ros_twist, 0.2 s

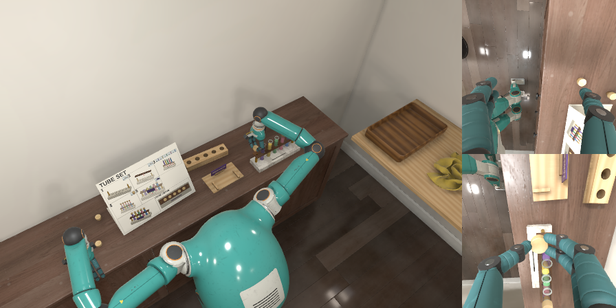R 416 -421 992, 2 2 -100, 100 0 2, 18, tips 0 -19 145, 12 15 146, -12 16 147. L 298 502 976, 0 -1 -100, 100 1 0, 126, tips 0 75 145, 12 -74 147, -12 -74 147. Base. Camera -480 374 2382, 52 -37 -77, -56 -83 2

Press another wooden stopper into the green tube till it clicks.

right_twist: {linear: {x: 0.019, y: -0.284, z: 0.061}, angular: {x: 0.00, y: 0.00, z: 0.00}}
right_gripper: {position: 0.002}
right_thumb: {thumb_x: 0.000, thumb_y: 0.031, thumb_z: -0.020}
right_index: {index_x: 0.000, index_y: -0.025, index_z: -0.015}
right_middle: {middle_x: 0.000, middle_y: -0.029, middle_z: -0.014}
left_twist: {linear: {x: 0.000, y: 0.000, z: 0.000}, angular: {x: 0.00, y: 0.00, z: 0.00}}
left_gripper: {position: 0.126}
left_thumb: {thumb_x: 0.000, thumb_y: 0.000, thumb_z: 0.000}
left_index: {index_x: 0.000, index_y: 0.000, index_z: 0.000}
left_middle: {middle_x: 0.000, middle_y: 0.000, middle_z: 0.000}
cmd_vel: {linear: {x: 0.000, y: 0.000}, angular: {z: 0.00}}
